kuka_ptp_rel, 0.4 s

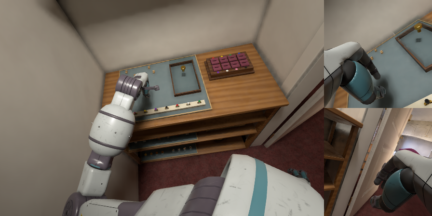R joints 1 28 -43 109 -72 -47 104, 428 -70 624, 56 13 -82, 83 -17 53, 30, tips 21 33 154, 30 83 155, 6 83 154. L joints -15 43 48 122 38 -71 30, 421 695 933, 8 5 -100, -80 -59 -10, 9, tips 22 -37 153, 23 -79 155, 9 -54 92. Torso joints 494. Base. Camera 61 249 1604, 38 40 -83, 51 -84 -18

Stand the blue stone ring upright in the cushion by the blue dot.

R: PTP_REL {A1 0.09, A2 0.05, A3 0.05, A4 0.32, A5 0.12, A6 -0.06, A7 -0.26}
L: PTP_REL {A1 -6.91, A2 -6.57, A3 8.38, A4 -2.67, A5 6.22, A6 7.06, A7 -9.91}
L: GRIP(11.0)
L: SET_middle({middle_x 0.0, middle_y -0.7, middle_z 1.0})
SET_torso({t1 -1.7})
